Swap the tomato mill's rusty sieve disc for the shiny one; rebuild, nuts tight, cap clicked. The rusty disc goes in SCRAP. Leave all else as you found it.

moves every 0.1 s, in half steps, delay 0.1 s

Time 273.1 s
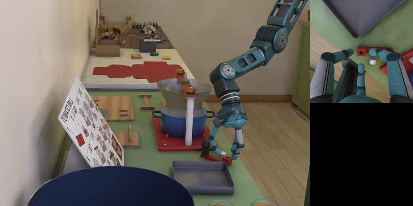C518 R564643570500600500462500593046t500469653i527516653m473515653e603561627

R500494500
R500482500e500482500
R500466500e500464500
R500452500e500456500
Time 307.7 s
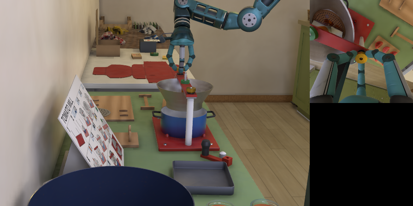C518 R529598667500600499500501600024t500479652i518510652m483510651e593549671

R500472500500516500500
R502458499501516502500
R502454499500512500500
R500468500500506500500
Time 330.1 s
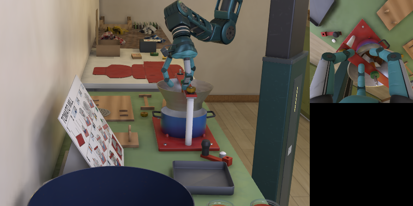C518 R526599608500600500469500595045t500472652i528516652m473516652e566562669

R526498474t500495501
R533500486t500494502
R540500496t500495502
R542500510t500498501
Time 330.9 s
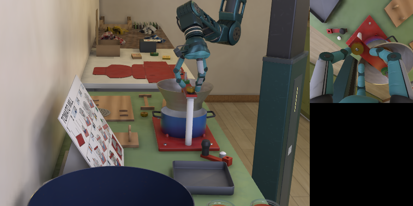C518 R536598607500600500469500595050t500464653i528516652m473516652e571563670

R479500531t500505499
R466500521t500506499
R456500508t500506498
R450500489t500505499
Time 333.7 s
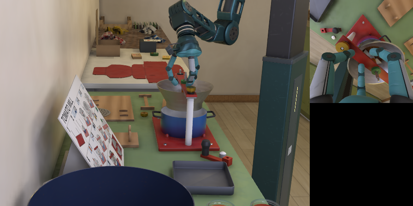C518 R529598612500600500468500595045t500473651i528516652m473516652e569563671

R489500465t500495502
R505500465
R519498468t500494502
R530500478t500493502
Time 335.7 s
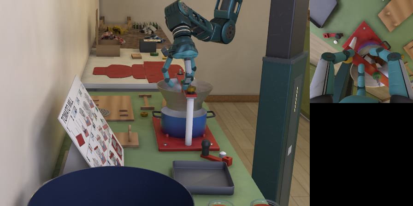C518 R527598605500600500469500595045t500472651i528516652m473516652e565561667

R536500489
R538500503t500498501
R538500516
R530500529
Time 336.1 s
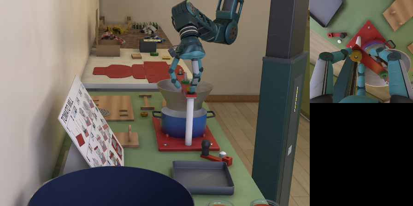C518 R533598603500600500469500595050t500464653i528516652m473516652e568561667

R517500534t500503499
R500500535t500504499
R485500535t500505499
R471500528t500505499
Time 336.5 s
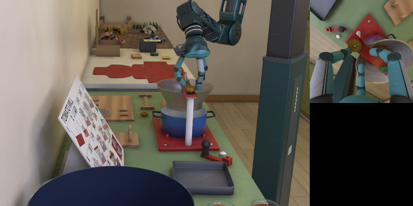C518 R536598609500600500468500595050t500464653i528516652m473516652e572563671

R459500516t500506499
R454498498
R457500481
R469500468
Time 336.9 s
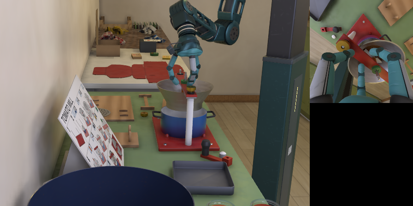C518 R529597612500600500468500595045t500472652i528516652m473516652e569563671

R485500461t500497501
R506498463t500496501
R520498470t500496501
R529500481t500495501
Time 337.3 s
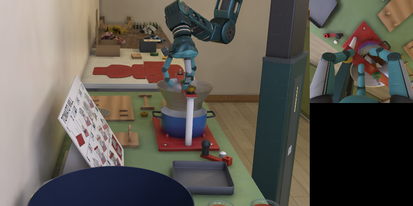C518 R527598605500600500469500595045t500472652i528516652m473516652e565561667

R537500490t500495501
R536502493t500497500
R528504484
R515506480500520500500
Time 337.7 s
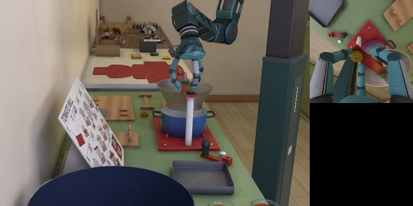C518 R533598602500600500469500595049t500465653i528516652m473516652e568561666

R503504488500556500500t500502500
R499502498500584500500
R500498500500594500500
R502498499498574501500
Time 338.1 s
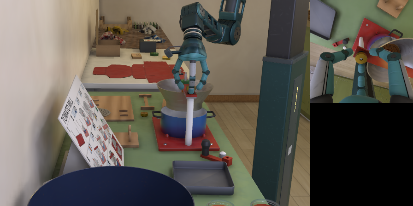C518 R533599600500600501511499599048t500467653i528516652m473516652e571562667

R502498499498538501500
hold
hold
hold
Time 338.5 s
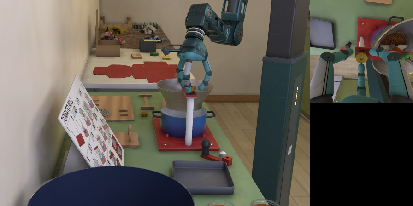C518 R534598600500600500535500594048t500468653i528516652m473516652e574563668

hold
Rt500503500i498499500m502499500
Rt500505500i496498500m504498500
Rt500505500
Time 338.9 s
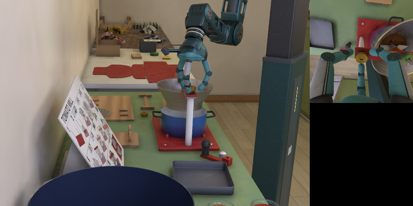C518 R534598600500600500535500594046t500469653i528516652m473515652e574563668

Rt500505500i497498500m504498500
Rt500505500i496498500m504498500
Rt500505500m504498500
Rt500505500i497498500m504498500
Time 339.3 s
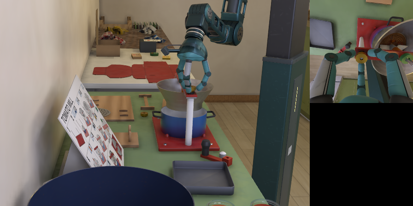C518 R534598600500600500535500594035t500475653i523513652m478513652e574563668

Rt500505500i496498500m504498500
Rt500505500m501500500
Rt500500499i496498501
Rt500502499i499500500m502499499
Rt500510495i490494495m513493494
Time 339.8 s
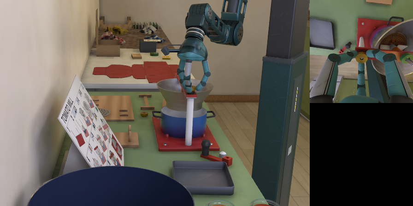C518 R534598600500600500535500594029t500479653i520511653m479512653e574563668

Rt500517492i482490489m521488489
Rt500517492
R500500500500498500500t500516493
R500498500500486500500
R500498500500466500500
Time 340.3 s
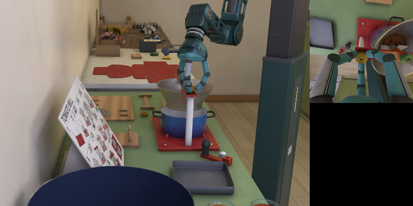C518 R534598600500600500534500594025t500480652i518511651m481511652e574563668

R500500500500438500500
R500500500500414500500
R500500500500404500500
R500500500500400500500t500517492i482490490m520488489
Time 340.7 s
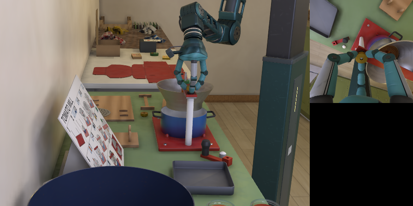C518 R534598600500600500479500598025t500480652i518511651m481511652e569562666

R498500501500400500500t500519491i480488488m522487487
R498498501500404500500t500521489i477487486m524485485
R500496500500424500500t500522489i476486485m525485484
R500494500500448500500m525485484
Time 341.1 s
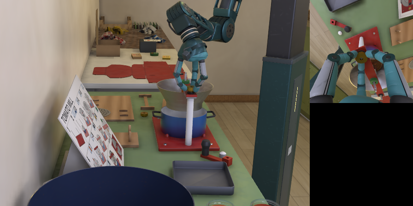C518 R534598600500600500427500569025t500480652i518510651m482511652e563559661

R500494500500474500500m525485484
hold
hold
R500496500t500517492i482489490m519488489
R500496500500504500500t500506498i494496497m507496497
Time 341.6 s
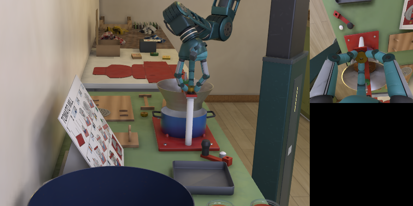C518 R534598600500600500417500556024t500480652i518510651m482511652e561557658

R500498500500516500500t500499500i501500500m499500500
R500500500500534500500t500499500
R500502500500566500500t500498500i501501500m499501500
R500502500500596500500t500498499i502501499m499501499
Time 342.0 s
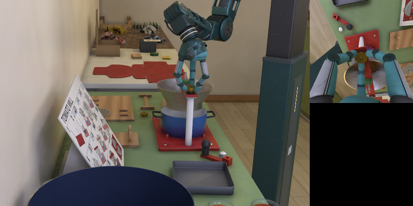C518 R534598600500600500424500565029t500478653i519511652m480512653e562558659

R501502502500610500500t500497499i504502500m497502499
R501502502500612500500t500497499i503502500
R501500502500612500500t500497500m498501500
R502500499500604500500
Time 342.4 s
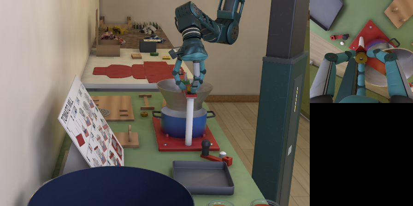C518 R534599600501600500487500599035t500475652i522513651m477513652e570562666

R502500499498566501500i501500501m500500501
R502500499499526503500
hold
Rt500499500
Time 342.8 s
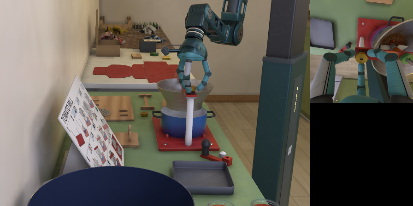C518 R534598600500600499535501594037t500474652i523513652m476514652e574563669

hold
hold
Rt500504500i496497500m505497500
R500500500502496499500
R500500500502484499500i496497500m505497500
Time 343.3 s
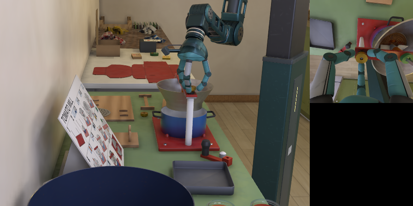C518 R534598600500600500535501594034t500475652i522513653m478513653e574563669

R498500501500466500500t500504501i495497500m505497500
R498500501500438500500t500504501i499500500m501499500
R500500500500416500500t500501500i498499499m502499499
R500500500499404498500t500508496i489494494m513493493
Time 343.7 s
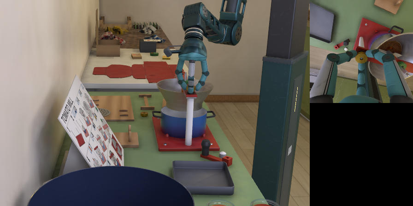C518 R534598600500600500504500600028t500478653i519511653m481511654e572563668

R498500501499400498500t500515492i479488488m523487487
R497500499500400500500t500520489i472484483m528484482
R497498499500404500500
R497494499500426500500i473485483
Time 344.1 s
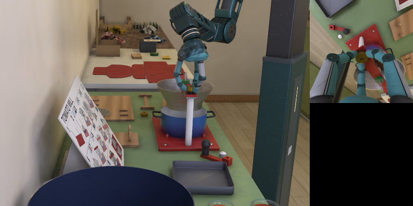C518 R534599600500600500439500579024t500480651i518511652m483510652e565560663

R497494499499448498500
R497496499500474500500
hold
hold
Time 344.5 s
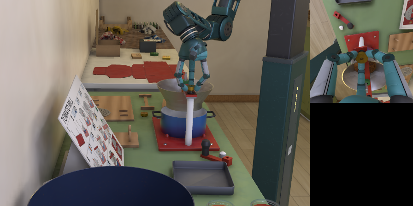C518 R534598600500600500417500555024t500480651i518511652m483510652e561557658

Rt500514493i479488488m521489488
R499498498502504499500t500505498i492496497m507496497
R499500498502516499500t500499500i501500500m499500500
R497502499500536500500t500499500
R498504501500568500500t500498500i501501500m499501500
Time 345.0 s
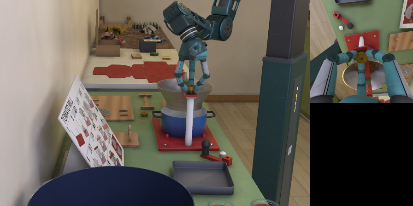C518 R534598600501600501419500559026t500479652i519511653m481511653e561557658

R500502500500596500500t500498500i502501500
R500500500500608500500t500497499i503502499m498501499
R501500502501610502500i503502500m498501499
R501500502501610502500i502501500
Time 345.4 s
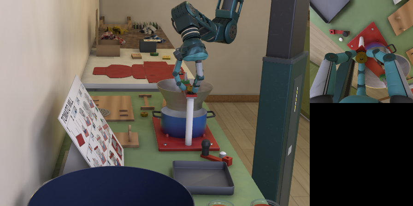C518 R534598600501600500467500594031t500476652i521512652m479512653e567561665

R502500499498604501500t500500501m498501500
R502500499498568501500t500499501i501501500m498501500
R502500499498528501500
hold
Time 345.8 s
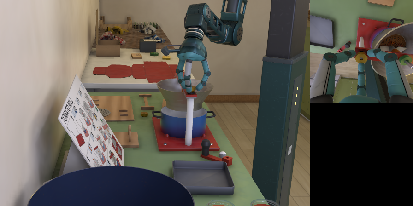C518 R534598600500600500533500594035t500474652i523513652m477513652e573563668

hold
Rt500499500
hold
Rt500504500i496498500m504498500
Rt500504500
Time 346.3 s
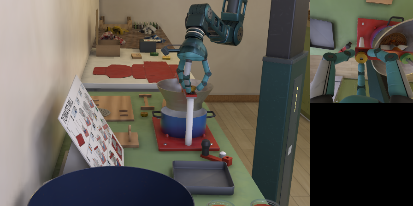C518 R534598600500600499535501594038t500473652i524514652m477514652e574563669

R500500500502490499500
R500500500500476500500t500504500i496498500m504498500
R500500500500452500500i496498500m504498500
R501502502500426500500t500504500i499499500m499500500
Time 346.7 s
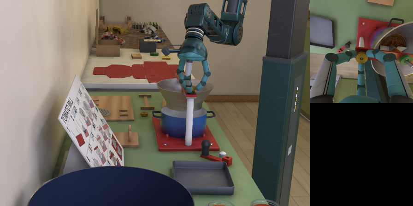C518 R534598600500600500528500596029t500477652i520512652m480512652e573563668

R498500501500408500500t500503499i494497498m505497498
R498500501500402500500t500511495i484491492m516491492
R500500500500400500500t500515493i480488489m519489490
R500500500500402500500t500515493i483490490
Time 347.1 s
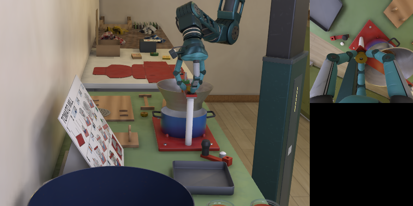C518 R534598600500600500469500595026t500478652i518510652m481511652e568561665

R498498501500414500500t500516492i481489488m521488488
R497494499500436500500t500517491i477487486m522487486
R501494497501460497500t500521489i476486484m523486485
Ri476486485m522487486
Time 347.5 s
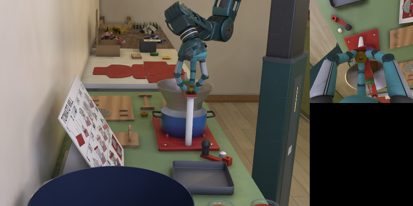C518 R533598600500600500422500562024t500478652i517510652m483510651e562558659

R504494498500494500500i477486485
Ri478487486m523486486
hold
R502500499
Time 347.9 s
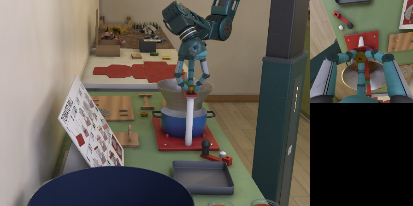C518 R533598600500600500417500556024t500478652i516510651m483510651e561557658

R502498499i478486486m522486486
R502488499500510500500i479486486m522486486
R502476499500520500500i479486486m522486486
R497464503501526502500i479486486m522485486
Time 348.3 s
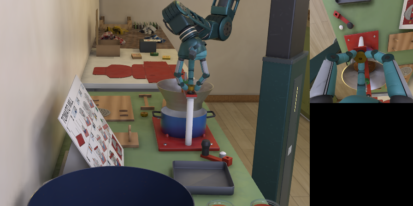C518 R533597600501600500418501557024t500478652i516509651m483510651e561557658

R488458507501530502500i479486487m522485486
R459462522500534500500t500516492i486489492m515489491
R433472536500536500500t500517492i486489492m515488491
R417488549500538500500t500520490i483487490m517487489
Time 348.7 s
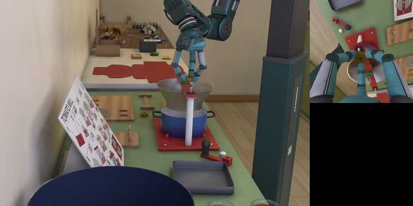C518 R530589602500600500431500572024t500478652i516509651m483510651e560557659

R413504557500540500500t500522488i481486487m520485487
R417516564500540500500t500523488i479485486m521484486
R421526569501540502500i480485486m521484486
R426536571501538502500t500522489i480485487m521484487
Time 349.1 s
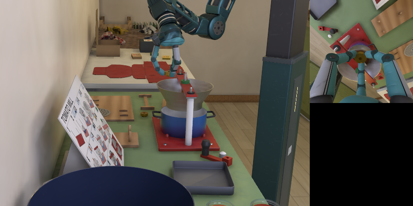C518 R513589613501600500454501589024t500478652i516509651m483510651e554557664

R429546572501538502500i480485487m520484487
R436554573500536500500i480485487m520484486
R440562574500534500500i480484487m520484486
R448570570501532502500i480484487m520483486
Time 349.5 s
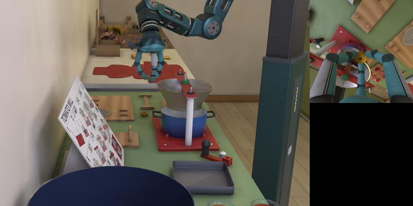C518 R498598628501600500479500598024t500478652i516509651m483510651e552558672

R456578565501530502500i481484487m520483486
R464588559501526502500t500522488i481484487m520483486
R471594554501522502500i481484487m520483486
R479600542501518502500i481484487m519483486
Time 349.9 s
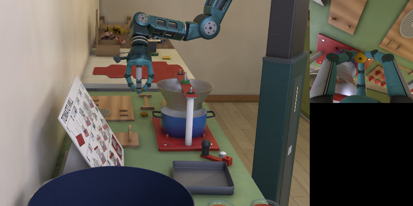C518 R489615642501600500501500600024t500478652i516509651m483510651e552558677

R484604533501514502500i481484487m519483486
R487604521501510502500i481484487m519483486
R492598512499508503500i481484487m519483487
R498578505i482484487m519483487
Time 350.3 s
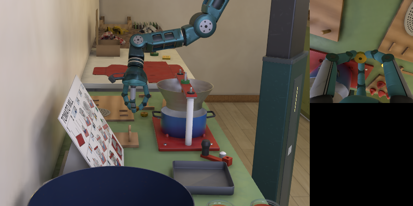C518 R485636649501600500512500599024t500478652i516509651m483510651e548557679

R501556502i482484487m519483487
R500534500500500500500i482484488m519483487
R503520501t500523488i482484488m518483487
R500510500i482484488m518483487
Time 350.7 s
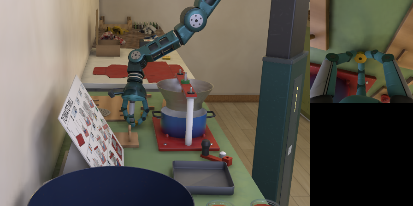C518 R485649650500600500514500599024t500478652i516509651m483510651e539551678

Rt500517492i489487493m511486493
Ri489487492m512486492
R503502501i490488493m510486493
Rt500521489i487486491m513485491
